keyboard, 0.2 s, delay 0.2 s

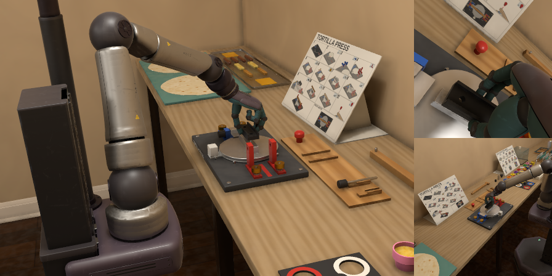R 84 590 1458, 0 100 0, 97 0 25, 31, tips 15 23 124, 23 69 125, 6 69 126, -10 43 56, -22 42 51. Base. Camera 682, -3 39 92, 100 7 0

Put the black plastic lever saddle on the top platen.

> a1 f4 x15
